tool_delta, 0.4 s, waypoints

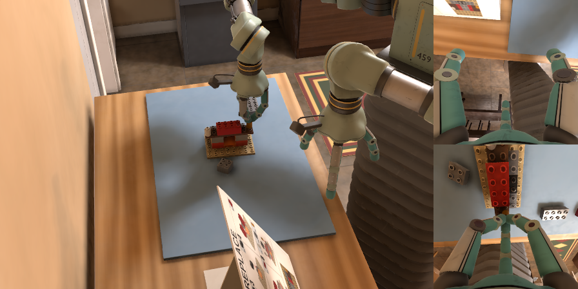R 46 971 1172, -1 100 -1, 45 1 89, 0, tips 0 -7 147, 6 4 147, -7 4 147. L 207 821 835, 0 100 0, -69 0 72, 142, tips 0 82 147, 71 -41 147, -71 -41 147. Base. Camera 1066, -3 67 74, 100 4 0

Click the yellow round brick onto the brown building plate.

R499500503499500500500t500507497i491493494m509495495 L501500501500500500500 B500500500
